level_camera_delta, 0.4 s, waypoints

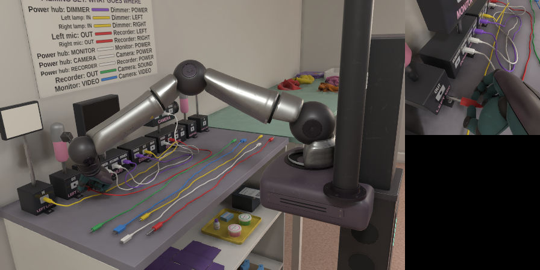R -390 486 1013, -52 84 16, 53 17 83, 2, tips 18 34 106, 18 57 108, 7 45 63, -10 43 56, -22 42 51. Base. Camera 519, -1 30 95, 100 5 0

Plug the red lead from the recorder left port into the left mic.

R497502502500500501498t500505498i501494498m500500500r500500500l500500500
